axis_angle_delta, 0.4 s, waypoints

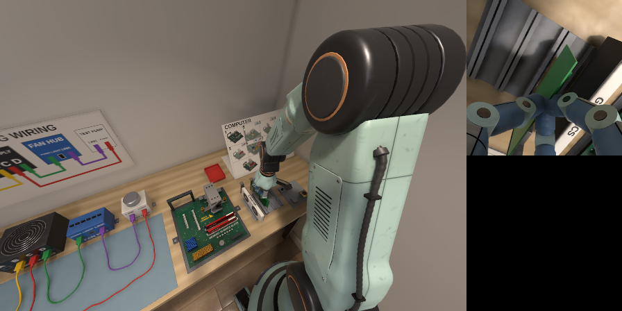R 313 -118 92, 0 0 -100, 0 100 0, 0, tips 0 -7 146, 5 4 145, -5 4 146. Base. Camera 44 172 697, 63 -33 -70, -47 -88 0

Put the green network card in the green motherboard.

position: 0.4 2.0 6.1; gripper: 4.1; thumb: 0.0 2.9 -2.2; index: -3.3 -2.0 -3.4; middle: 3.3 -2.0 -3.4
base: 0.0 0.0 0.0
